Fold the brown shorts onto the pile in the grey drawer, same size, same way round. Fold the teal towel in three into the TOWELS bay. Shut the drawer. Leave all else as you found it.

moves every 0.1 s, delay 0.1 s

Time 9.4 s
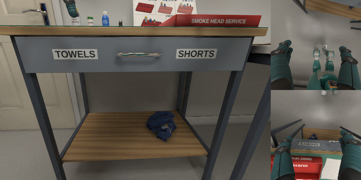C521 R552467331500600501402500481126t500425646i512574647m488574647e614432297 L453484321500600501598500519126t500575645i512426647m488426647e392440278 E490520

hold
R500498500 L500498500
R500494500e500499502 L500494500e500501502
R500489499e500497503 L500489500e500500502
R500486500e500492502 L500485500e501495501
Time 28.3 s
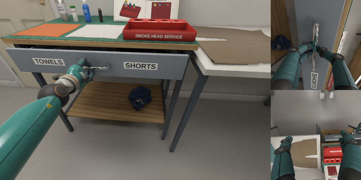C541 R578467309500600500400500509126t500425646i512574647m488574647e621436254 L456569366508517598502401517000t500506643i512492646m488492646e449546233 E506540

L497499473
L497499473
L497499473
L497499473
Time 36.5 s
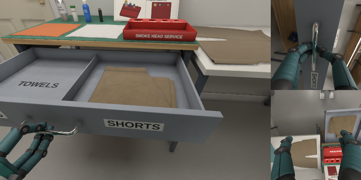C541 R578467309501600500400501509126t500425646i512574647m488574647e621436254 L449569291508517598502401517000t500505643i512492646m488492646e435534162 E506540

L501497485
L501497486
L501497486
L501497485
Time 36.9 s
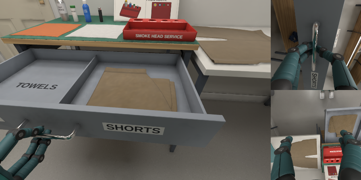C541 R578467309501600500400501509126t500425646i512574647m488574647e621436254 L449569289508517598502401517000t500505643i512492646m488492646e434533160 E506540

L501497485
L501496485
L501497485
L501497486
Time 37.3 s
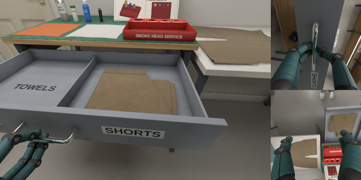C541 R578467309501600500400501509126t500425646i512574647m488574647e621436254 L448569286508517598502401517000t500505643i512492646m488492646e432531158 E506540

L501497486
L501497485
L501497485
L501497485
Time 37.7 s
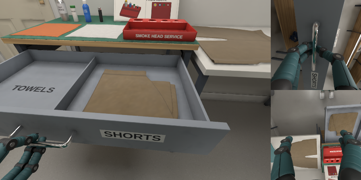C541 R578467309501600500400501509126t500425646i512574647m488574647e621436254 L448569283508517598502401517000t500505643i512492646m488492646e431530156 E506540

L501497485
L501497485
L501497486500501500500
L501497486
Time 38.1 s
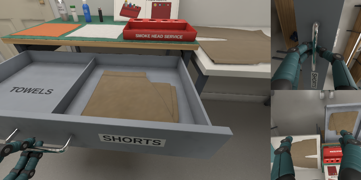C541 R578467309501600500400500509126t500425646i512574647m488574647e621436254 L448569281508517598502401517000t500505643i512492646m488492646e429528155 E506540

L501497486
L501497486
hold
L501499498500500500500
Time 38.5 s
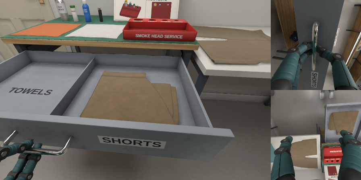C541 R578467309501600500400501509126t500425646i512574647m488574647e621436253 L448569280509516598502401516000t500506644i512491647m488491647e429528154 E506540

hold
Lt500481488i500519490m500519490
hold
hold
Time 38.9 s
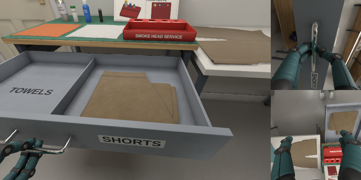C541 R578467309500600500400500509126t500425646i512574647m488574647e621436254 L448569282509516598502401516000t500503642i512494645m488494646e429529156 E506540

L500500499500500500500
hold
hold
Lt500484490i500516492m500516492
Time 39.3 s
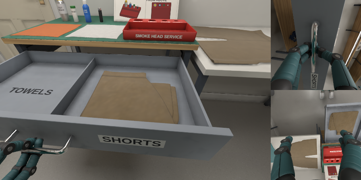C541 R578467309500600500400500509126t500425646i512574647m488574647e621436254 L448569283509516598502401515000t500501641i512497645m488496645e429529157 E506540

L500500500500500500500
hold
hold
hold
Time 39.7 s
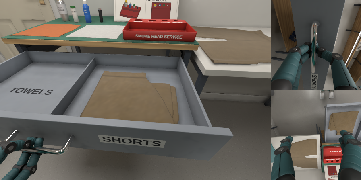C541 R578467309500600500400500509126t500425646i512574647m488574647e621436254 L448569283509515598502401515000t500501641i512498644m488497645e429530157 E506540

Lt500485490
L500500500i500514492m500514492
hold
Lt500486490
hold
Lt500496496i500504497m500505497
Lt500507502i500495502m500495502
Lt500516504i500486503m500486503
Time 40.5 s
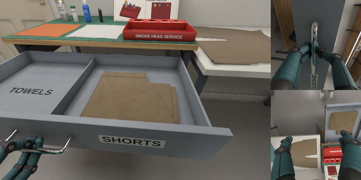C541 R578467309500600500400500509126t500425646i512574647m488574647e621436254 L448569283509516598502401515000t500502641i512497644m488497644e429530158 E506540

Lt500524504i500481503m500478503
Lt500524502i500477501m500477501
Lt500515501i500484500
Lm500492500
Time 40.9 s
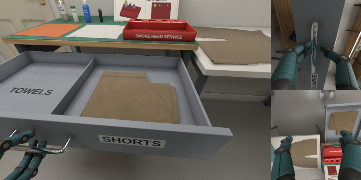C541 R578467309500600500400500509126t500425646i512574647m488574647e621436254 L448569283509516598502401515034t500527645i512477647m488476647e429530157 E506540

Li500497500
hold
Lm500500499
Lt500499501
Li500501500m500501500
Lt500499500m500501500
hold
Le497500501
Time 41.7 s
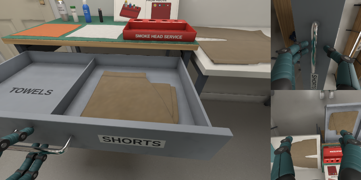C541 R578467309500600500400500509126t500425646i512574647m488574647e621436254 L448569283509516598502401515041t500529646i512472647m488471647e429530158 E506540

L500500500499500500500e489499502
Le487499503
Le485499504
Le482499506
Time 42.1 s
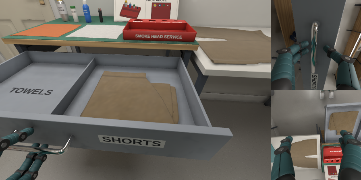C541 R578467309500600500400500509126t500425646i512574647m488574647e621436254 L448569283509516598502401516040t500529645i512472647m488472647e424530159 E506540

L501500500e480499508
Le476499512
Le473498514
Lt500502500i500498500m500498500e469497517
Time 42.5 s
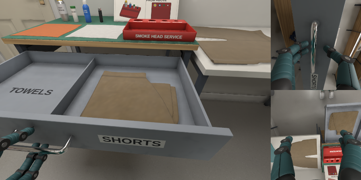C541 R578467309500600500400500509126t500425646i512574647m488574647e621436254 L448569283509516598502401516040t500529645i512472647m488472647e413529163 E506540

L499499490t500507500i500493500m500493500
L497497476t500507500e480483493
L495492467e482476485
L493489465
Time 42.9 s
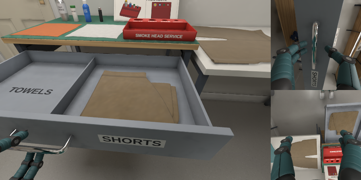C541 R578467309500600500400500509126t500425646i512574647m488574647e621436254 L447568276509517598503401516052t500535645i512466647m488466647e404522162 E506540

L489481479
L483472497500500499500i500499500
L480464509501500499500
L480462511
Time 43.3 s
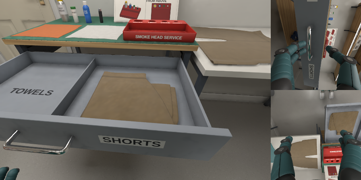C541 R578468309500600500400500509126t500425646i512574647m488574647e621437254 L442561269508516598502401516054t500536645i512465647m488465647e400515157 E506540

L480462510501500500500
L480463510502500500500
L486469519501500500500e487494509
L495478530499500500500e479506527
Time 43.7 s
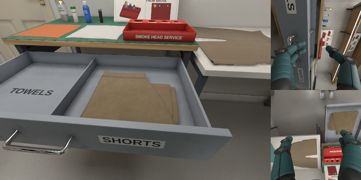C541 R578467309500600500400500509126t500425646i512574647m488574647e621437254 L432543274509515598502401515054t500536645i512465647m488465647e393506156 E506540

L502484538498500500500
L505486540497500500500
L505487541496500500500
L504487540496500500500
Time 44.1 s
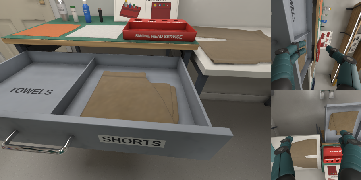C541 R578467309501600501400500509126t500425646i512574647m488574647e621436254 L432534291509518598502402518054t500536645i512465647m488465647e380510179 E506540

L504486541496500500500
L505487541496499500500
L504487541496499500500
L504486541497500501500
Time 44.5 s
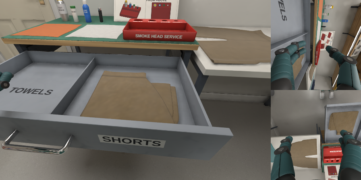C541 R578467309501600500400501509126t500425646i512574647m488574647e621436254 L434528309508523597502403523054t500536645i512465647m488465647e373510205 E506540

L506486533494500501500
L507488520489500501500
L509489510485500501500
L510489507483500501500
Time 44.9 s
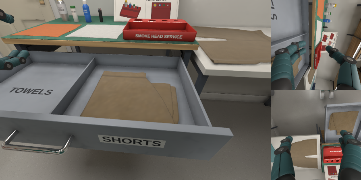C541 R578467309501600500400501509126t500425646i512574647m488574647e621436254 L436522322508535593503406535054t500536645i512465647m488465647e370502225 E506540

L509490506483500502500
L509490506483500502500
L509490506483500502500
L509490506483500502500e510487534
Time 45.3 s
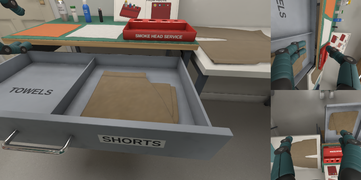C541 R578467309501600500400501509126t500425646i512574647m488574647e621436254 L440518325506557582505418557054t500536645i512465647m488465647e372493243 E506540

L509490507483500501500e513490533
L509490507483500501500e515490533
L510491507483500501500e515487533
L510489507483500501500e517484532
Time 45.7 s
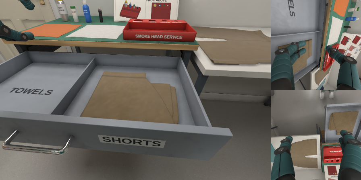C541 R578467309501600500400500509126t500425646i512574647m488574647e621436254 L444515327505574567506433574054t500536645i512465647m488465647e376490253 E506540

L509489507483500502500
L509489507484500502500
L509491507484500501500
L510490508484500501500
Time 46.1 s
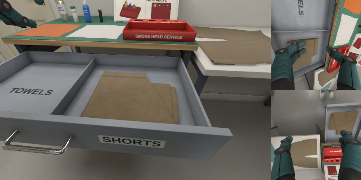C541 R578467309501600500400500509126t500425646i512574647m488574647e621436254 L448510330503590544508456590054t500536645i512465647m488465647e387483270 E506540

L510490508483500502500e522481525
L510490508483500502500e521475523
L509489508484500501500e521476521
L510490507484500501500e523479519
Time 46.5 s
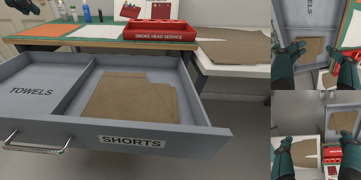C541 R578467309501600500400501509126t500425646i512574647m488574647e621436254 L453505332502598519508481598054t500536645i512465647m488465647e396474280 E506540

L508492507486500502500e522481516
L506493505490500501500e517485511
L504497503494500500500e510492506
L501498501
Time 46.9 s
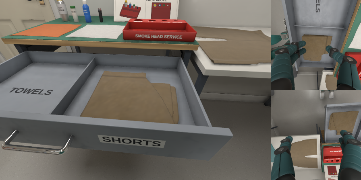C541 R578467309500600500400500509126t500425646i512574647m488574647e621436254 L456502334500600500508500600054t500536645i512465647m488465647e404468286 E506540

hold
hold
hold
hold
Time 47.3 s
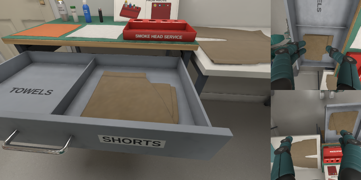C541 R578467309500600500400500509126t500425646i512574647m488574647e621436254 L456501335500600500509500600054t500536645i512465647m488465647e404467286 E506540

B501497500
B502494500
B503492500
B504490500
B506487500
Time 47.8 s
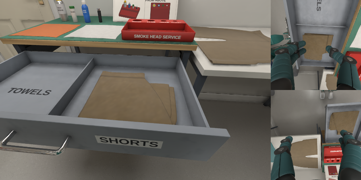C541 R578467309500600500400500509126t500425646i512574647m488574647e621436254 L456502335500600500509500600054t500536645i512465647m488465647e404467286 E506540

B507485500
B508482500
B508480500
B509478500
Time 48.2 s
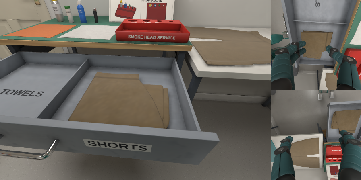C541 R578467309501600500400501509126t500425646i512574647m488574647e622436254 L456502335500600500509500600054t500536645i512465647m488465647e405467286 E506540

B510476500
B511474500
B512472500
B513470500
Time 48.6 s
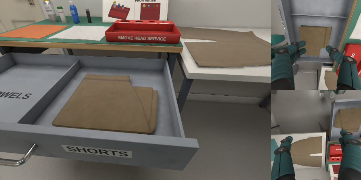C541 R578467309501600500400501509126t500425646i512574647m488574647e622436255 L456502335500600500509500600054t500536645i512465647m488465647e405467286 E506540

B513468500
B513467500
B514466500
B515464500
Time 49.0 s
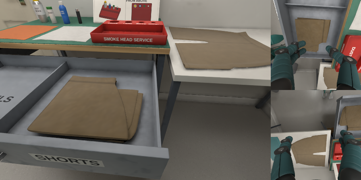C541 R578467309501600500400500509126t500425646i512574647m488574647e623436255 L456502335500600500509500600054t500536645i512465647m488465647e406467286 E506540

B516463500
B516462500
B516462500
B516461500
